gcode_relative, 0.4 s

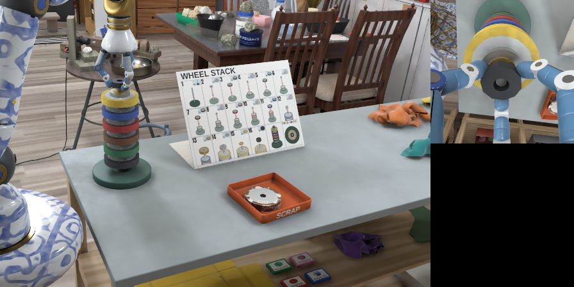R 274 384 283, -1 0 -100, 100 9 -1, 36, tips 0 -27 146, 22 14 146, -22 12 146. Base. Camera 478 -881 732, 4 90 -44, 100 -2 6

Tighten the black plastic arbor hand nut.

G91 G1 X0.8 Y-0.2 Z-0.2 A-0.3 B-0.1 C-48.2 S21.4
